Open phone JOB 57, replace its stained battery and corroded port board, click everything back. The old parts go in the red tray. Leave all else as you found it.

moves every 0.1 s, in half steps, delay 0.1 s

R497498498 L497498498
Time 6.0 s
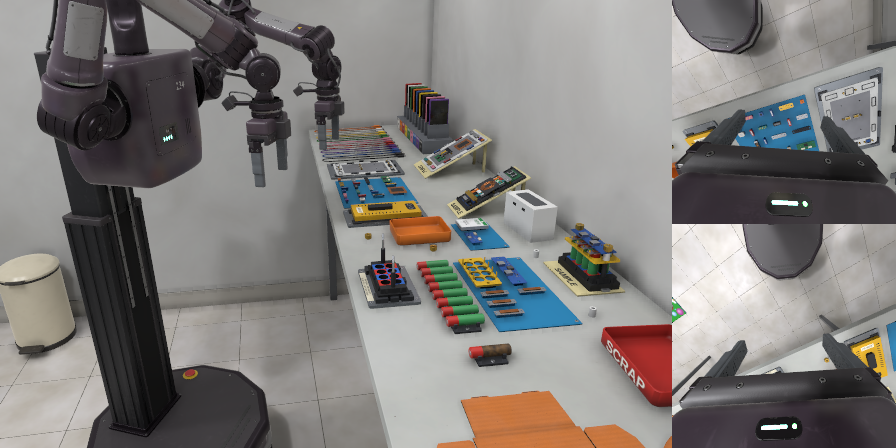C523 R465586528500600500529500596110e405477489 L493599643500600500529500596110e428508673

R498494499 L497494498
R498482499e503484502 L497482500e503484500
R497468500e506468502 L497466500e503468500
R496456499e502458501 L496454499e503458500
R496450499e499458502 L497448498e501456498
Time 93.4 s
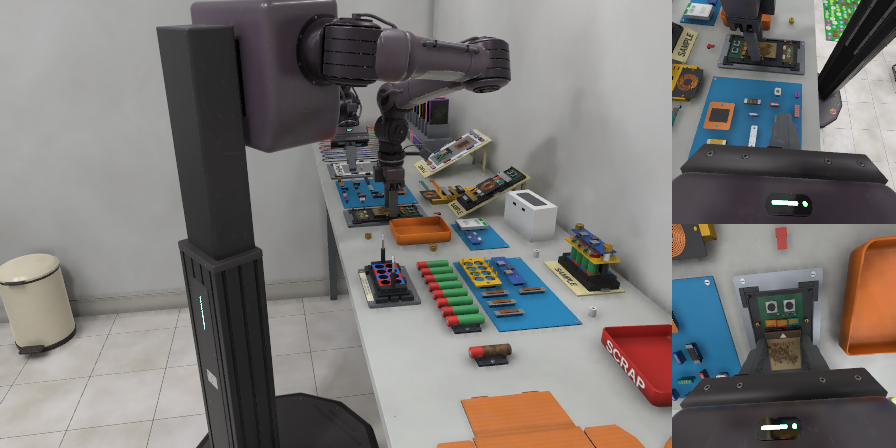C523 R533629581500600500511500401049e573532527 L510614626507573432401500490000e445513653

R500480497
R502472494
R509468482500504500500e511470486
R516470467500510500500e517458475
R527478445499516502500e524468453
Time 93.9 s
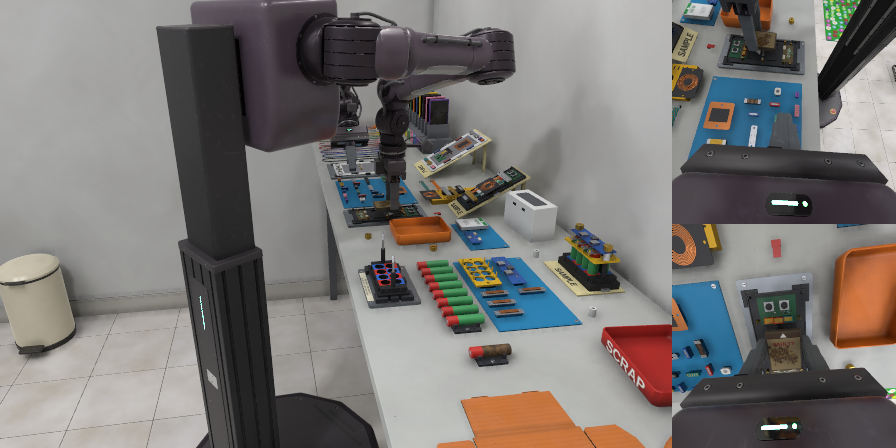C523 R534623579500600500509500400049e575528525 L510614626507573432401500490000e445513653

R537484425499520502500
R549492407500526500500
R557498393500532500500
R561500385500534500500
R563498382500534500500
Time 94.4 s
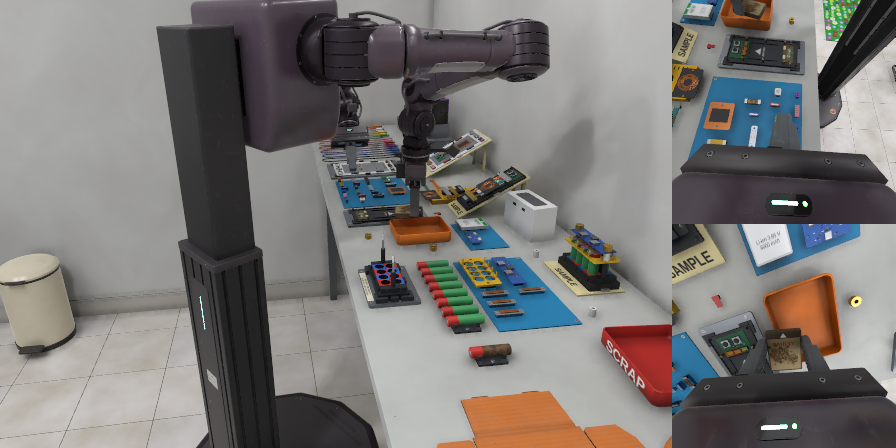C523 R549621552500600500481500402049e583523493 L510614626507573432401500490000e445513653

R563498382500534500500e485490352
R562500384500534500500e469490353
R562500384498534499500e452500362
R562500384498534499500
R562498384500534500500
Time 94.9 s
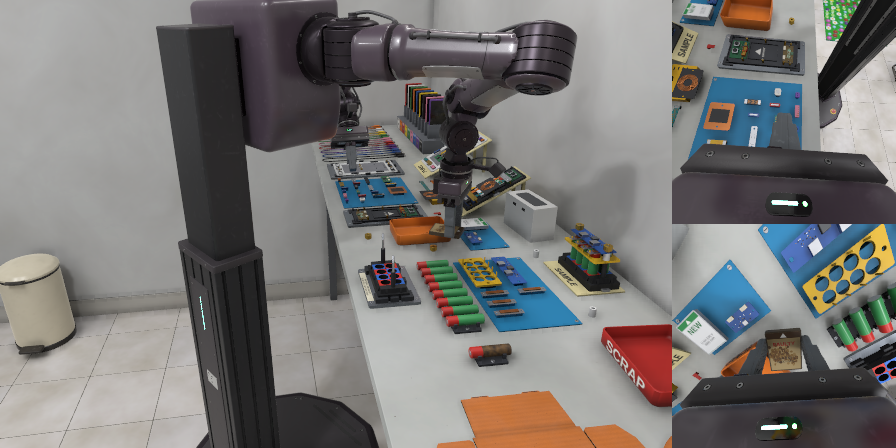C523 R566621521500600500451500413049e572522453 L510614626507573432401500490000e445513653

R563498382500534500500
R563500382498534499500
R560500382498534499500
R561498385500534500500
R561498385500536500500e441504462
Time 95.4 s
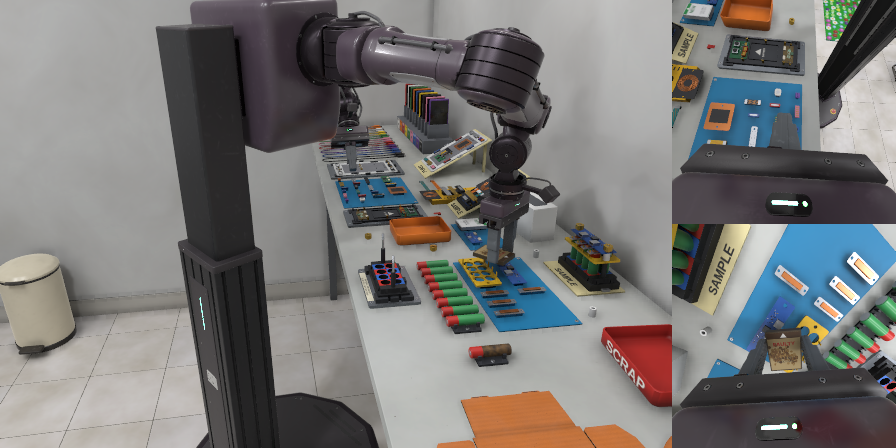C523 R583621488500600501426500433049e549522429 L510614626507573432401500490000e445513653

R561498385498536499500e457506474
R561500385498534499500e469506484
R562500384498534499500e482504491
R562498386500534500500
R561498385500534500500
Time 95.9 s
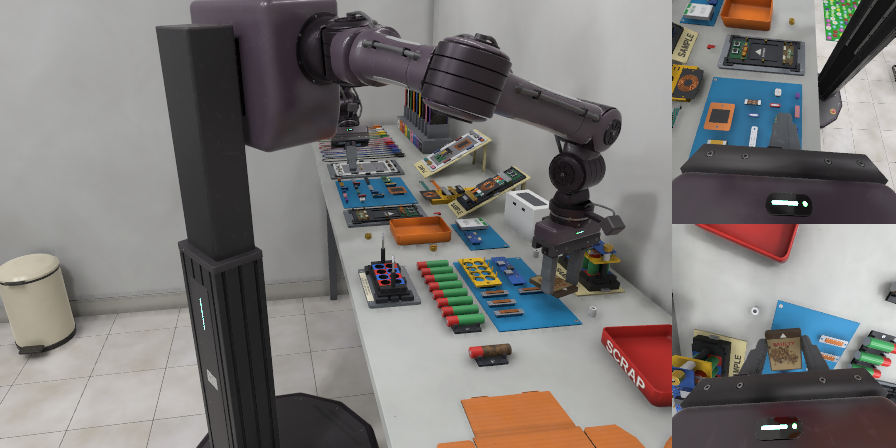C523 R601621456500600501408500461049e541523424 L510614626507573432401500490000e445513653

R561498385498534499500
R560496389498532499500
R555496396498530499500e539502522
R547498410498526499500e540504526
R538500428498522499500
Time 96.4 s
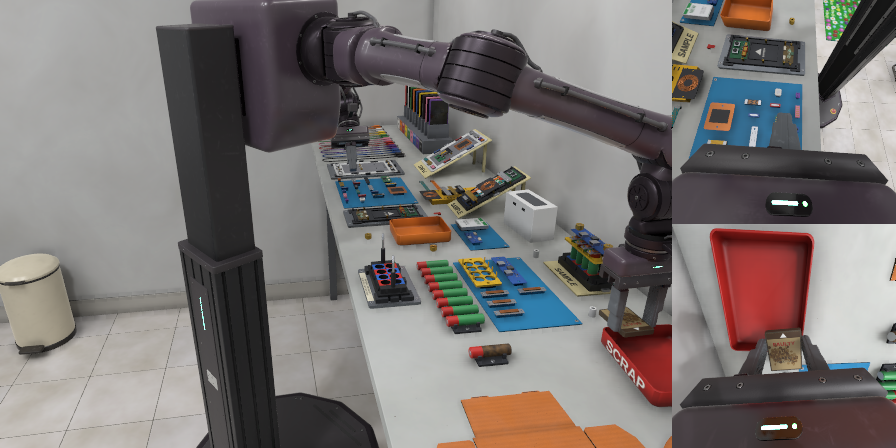C523 R616621427500600501401500490049e548523429 L510614626507573432401500490000e445513653

R525500451498516499500
R515500471498510499500
R505500486
hold
hold
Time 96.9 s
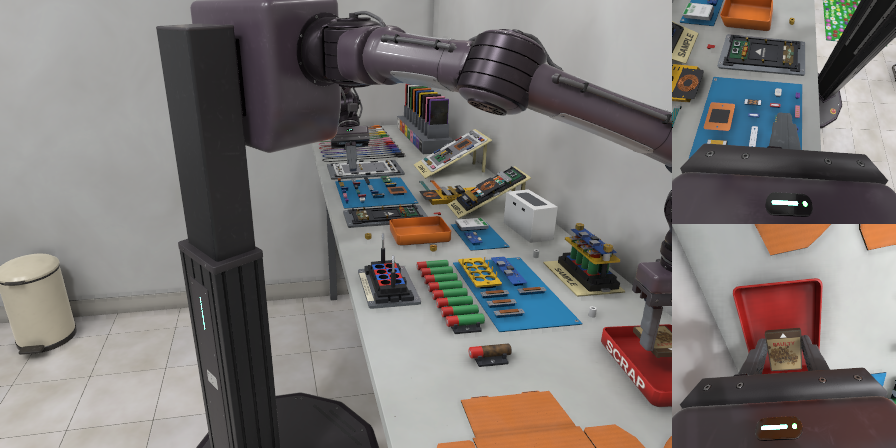C523 R621622419500600500400500498049e554522432 L510614626507573432401500490000e445513653

hold
R497498500
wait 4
R496496502
R495496504
R495496504
hold
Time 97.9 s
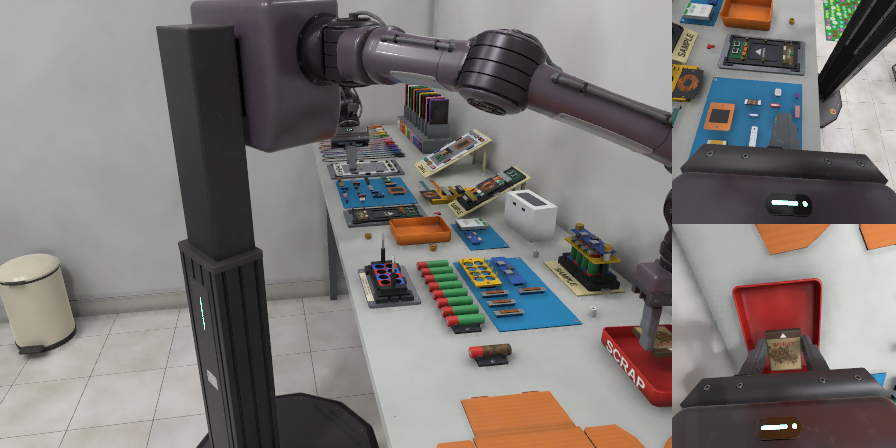C523 R621622420500600500400500498049e553522432 L510614626507573432401500490000e445513653

hold
R496496502
R494496505
R492498507
R493498510
R494502511
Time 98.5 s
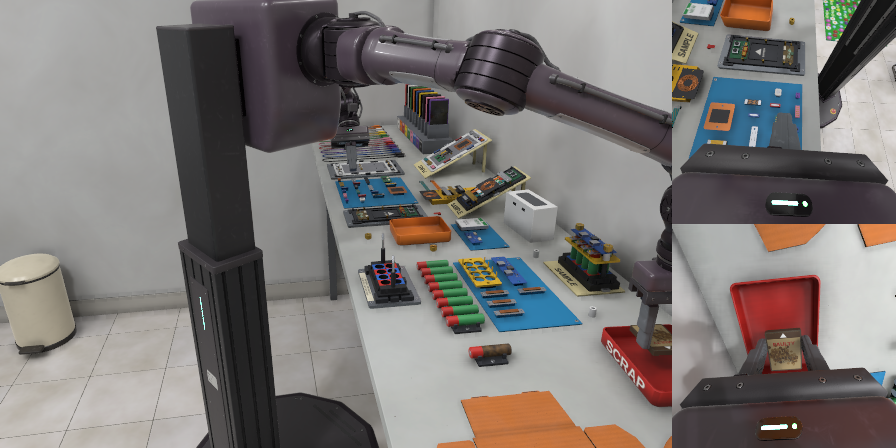C523 R620622421500600500400500498049e552522431 L510614626507573432401500490000e445513653

R493508510
R494518505
R496524502
R499526502
R497526500
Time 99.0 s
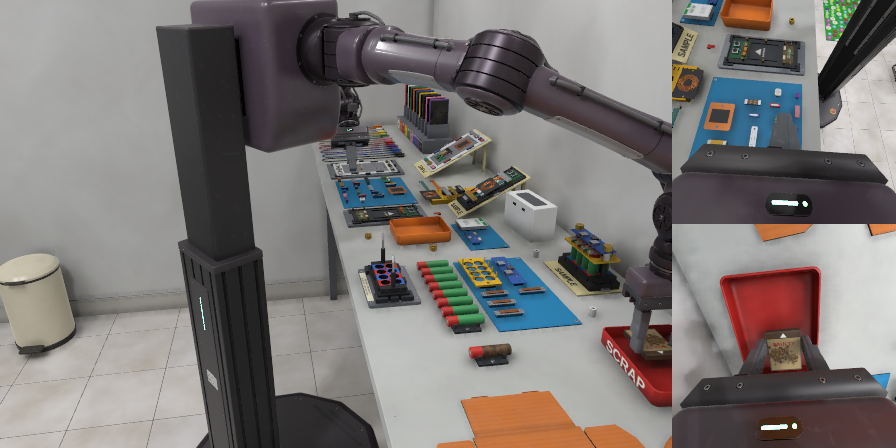C523 R619627423500600500400500498049e554523433 L510614626507573432401500490000e445513653

R496518502
R497508500
R496502499
hold
hold
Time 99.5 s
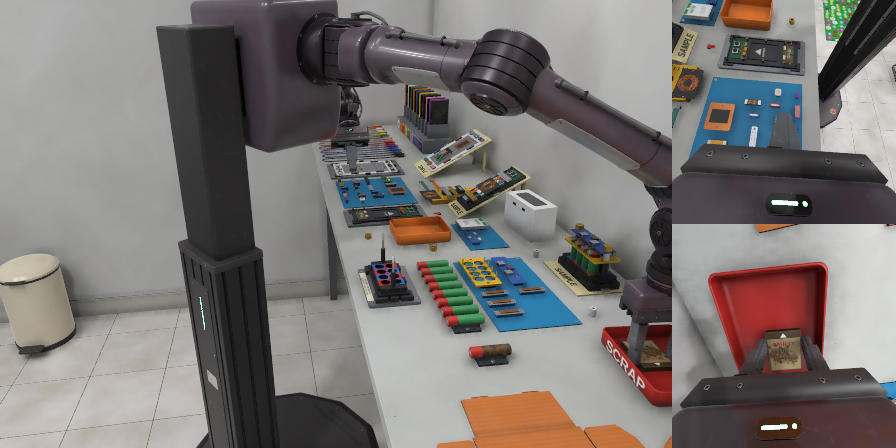C523 R619631423500600500400500498049e555523434 L510614626507573432401500490000e445513653

hold
R497500500500498500510
R497500500500498500509
R497500500500500500500
hold
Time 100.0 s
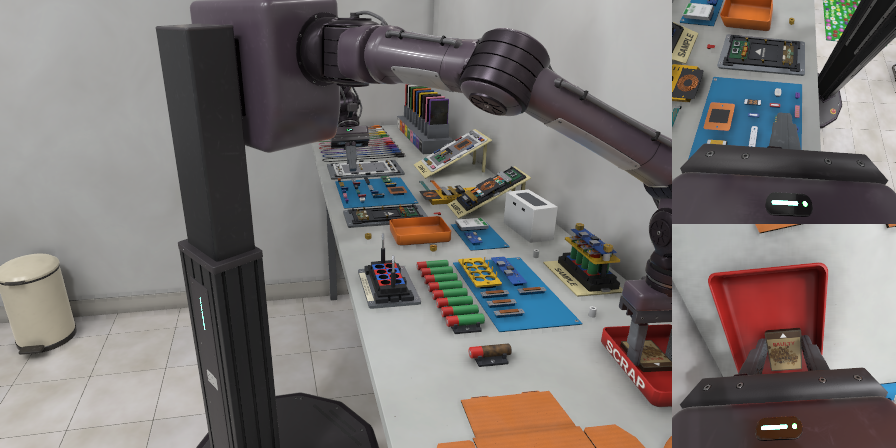C523 R619631423500600500400500497049e555523434 L510614626507573432401500490000e445513653

hold
hold
R497494500
R497490500
R497484500
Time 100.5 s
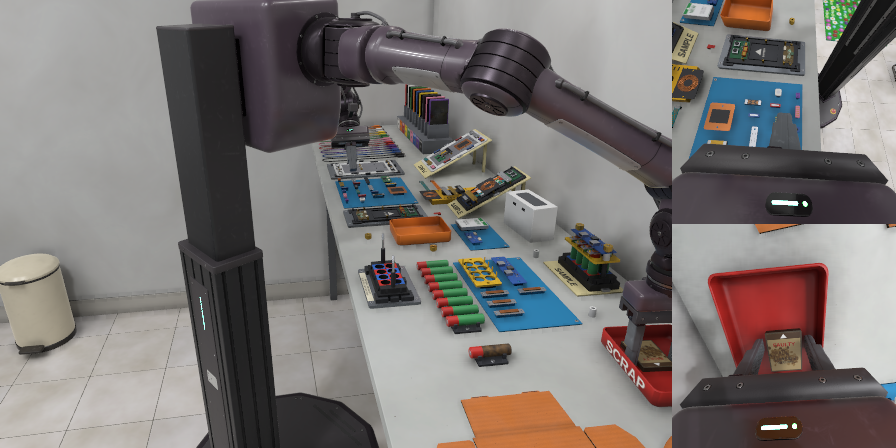C523 R619631423500600500400500497058e555523434 L510614626507573432401500490000e445513653

R497474500
R496468502
R498466503
R495470509500498500500
R489478517500494500500
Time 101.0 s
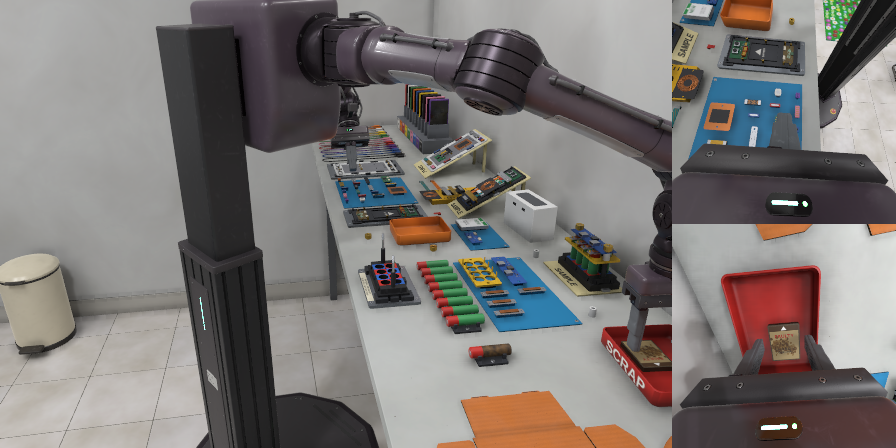C523 R619623423500600500400500497058e552522431 L510614626507573432401500490000e445513653

R480486535500486500500
R472494556500478500500
R463496580500472500500
R458498601500464500500
R453498613500458500500e491506495
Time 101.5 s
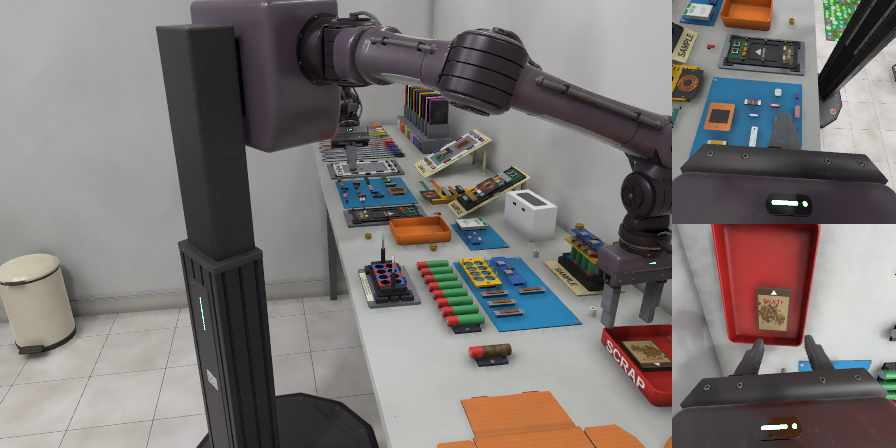C523 R611622441500600500403500474058e545521427 L510614626507573432401500490000e445513653

R453498620500456500500
R456498623502456501500
R455498624502456501500
R457498625502456501500
R459498625500456500500
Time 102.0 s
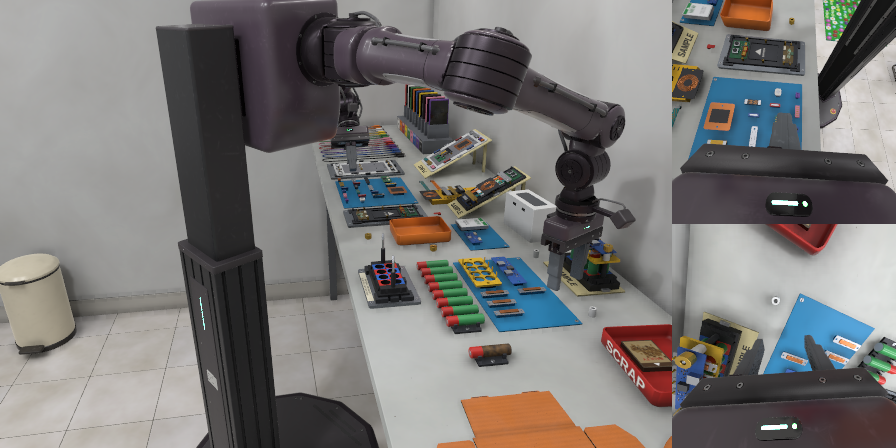C523 R601622472500600500420500440058e548522428 L510614626507573432401500490000e445513653

R462498625500456500500
R464498626503456500500
R467498628503456500500
R468498627500456500500e574498587 Le503502500
R470498628500456500500
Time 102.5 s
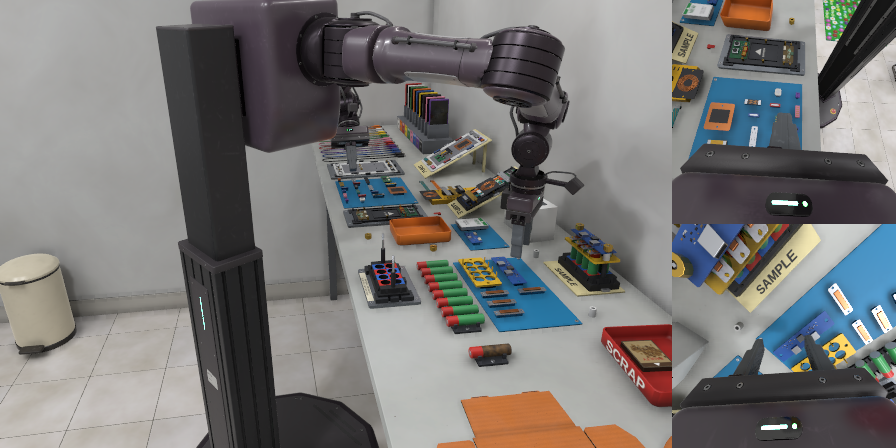C523 R591622510500600500456500410058e568522447 L510614626507573432401500490000e445513653

R475496627500456500500
R474498626500456500500
R478498624503456500500
R481498614502460501500
R484500596500466500500
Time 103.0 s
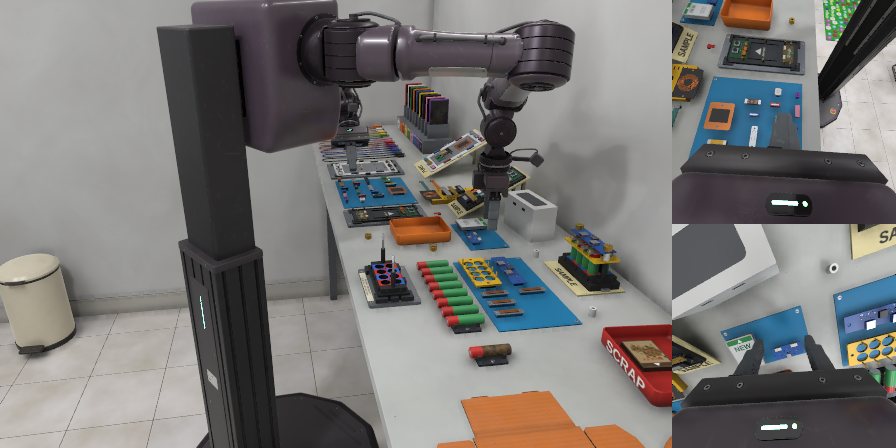C523 R585622544499600500495500400058e581523477 L510614626507573432401500490000e445513653

R488500574501474498500e510498579
R494502551501484498500e505496559
R496504528500490500500
R497506510
hold
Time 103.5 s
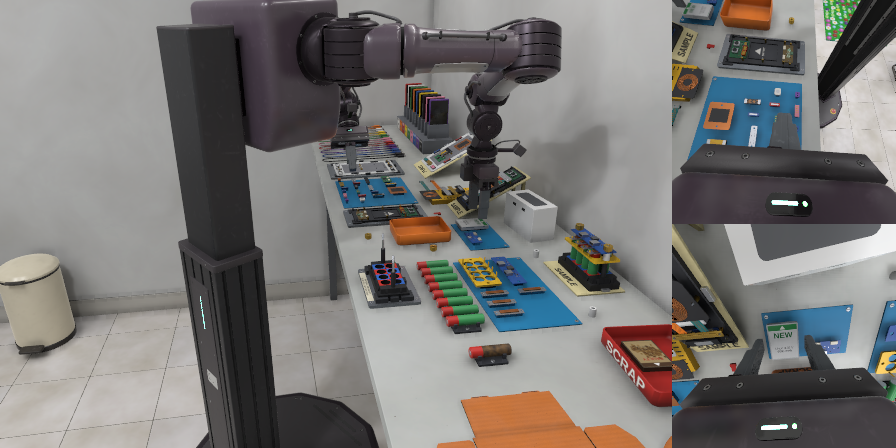C523 R584623557500600499511499401058e583522490 L510614626507573432401500490000e445513653

R500502497503500500500
hold
hold
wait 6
R500500497
R501500496
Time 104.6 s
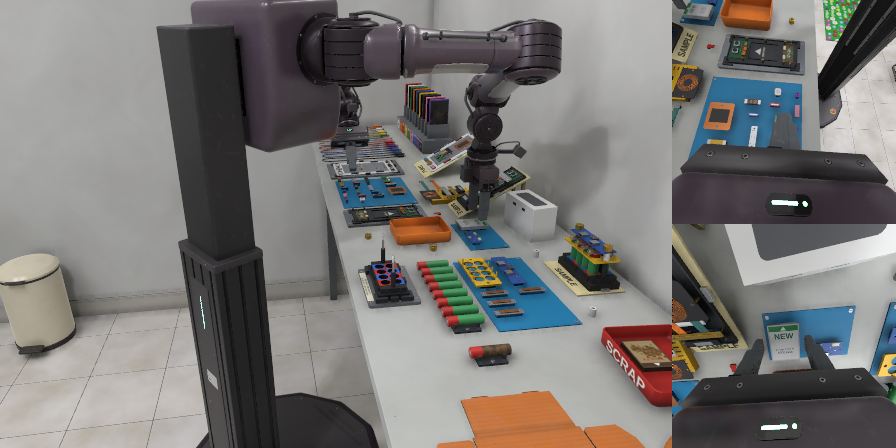C523 R584623557500600500511500401058e583523490 L510614626507573432401500490000e445513653

hold
hold
hold
R498502499
R500506500
R500512500
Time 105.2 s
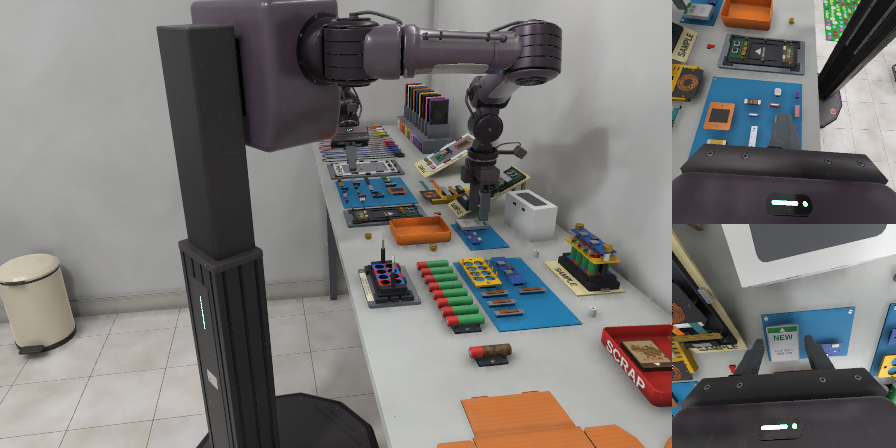C523 R584624557500600500511500401058e583523490 L510614626507573432401500490000e445513653

R498516499
R498520499
R500518497
R500512497
R498506499
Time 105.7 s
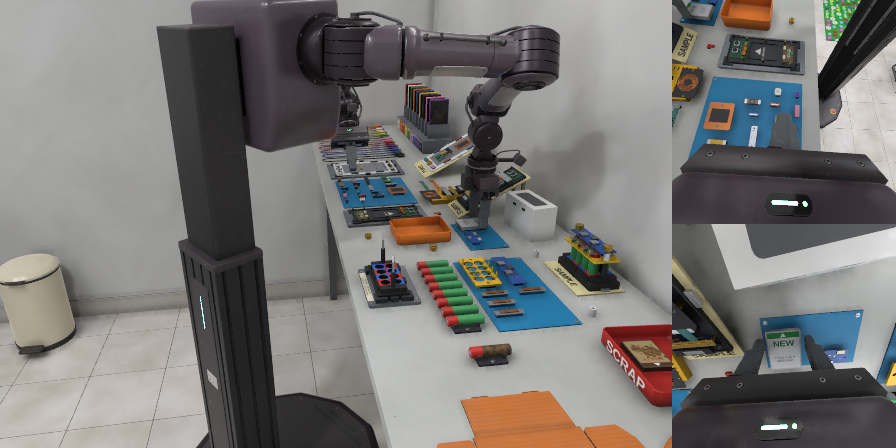C523 R584629557500600500511500401058e583525491 L510614626507573432401500490000e445513653

R498502499
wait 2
R500498497500500500460
R498498499500500500460
R498498499500500500460
hold
R498500496500500500460
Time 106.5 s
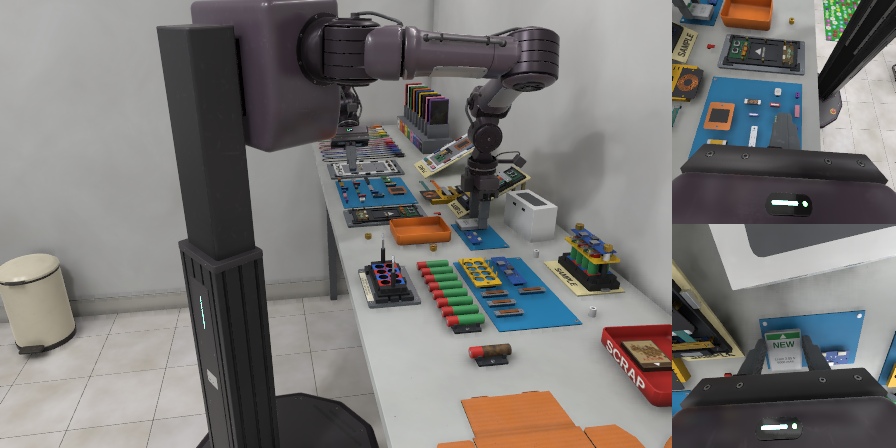C523 R584629557500600500511500401049e583526491 L510614626507573432401500490000e445513653

R498500496500500500490
R498498499500500500490
R498494499500500500490
R497486500
R492474501
R481468505
